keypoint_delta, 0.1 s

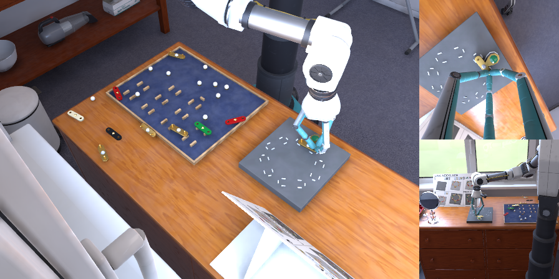R 258 790 614, 13 99 3, 94 -11 -33, 0, tips 0 -6 199, 6 3 199, -5 4 199. Base. Camera 837, -2 78 63, 100 3 0

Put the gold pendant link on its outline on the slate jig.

R498502501500499503492501506t500507497i490495497m508496496 B500500500
